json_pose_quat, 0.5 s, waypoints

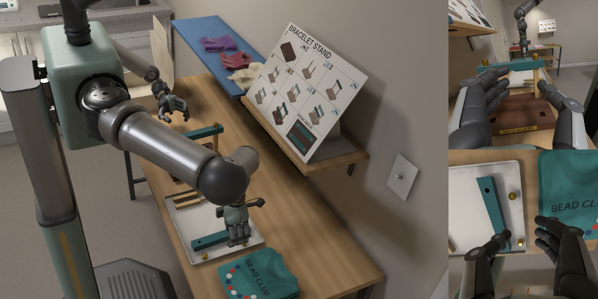R 379 -333 102, 0 -1 -100, -1 -100 1, 40, tips 0 -30 145, 23 28 147, 0 28 146, -23 28 147. L 382 238 187, 1 -100 0, -98 -1 -18, 48, tips 0 34 145, 23 -32 147, 0 -32 147, -23 -32 147. Base. Camera -17 -1105 1113, 33 72 -61, 92 -39 3
{"right": {"position": [0.379, -0.333, 0.102], "rotation": [0.003, 1.000, -0.004, 0.001], "gripper": 0.040, "thumb": [0.000, -0.030, 0.145], "index": [0.023, 0.028, 0.147], "middle": [0.000, 0.028, 0.146], "ring": [-0.023, 0.028, 0.147]}, "left": {"position": [0.382, 0.238, 0.187], "rotation": [0.451, 0.455, -0.542, 0.544], "gripper": 0.048, "thumb": [0.000, 0.034, 0.145], "index": [0.023, -0.032, 0.147], "middle": [0.000, -0.032, 0.147], "ring": [-0.023, -0.032, 0.147]}, "base": [0.000, 0.000, 0.000]}

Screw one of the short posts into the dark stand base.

{"right": {"middle": [0.000, 0.028, 0.147]}, "left": {"position": [0.352, 0.227, 0.228], "rotation": [0.379, 0.313, -0.648, 0.582], "gripper": 0.030, "thumb": [0.000, 0.023, 0.145], "index": [0.023, -0.023, 0.147], "middle": [0.000, -0.023, 0.147], "ring": [-0.023, -0.023, 0.147]}}
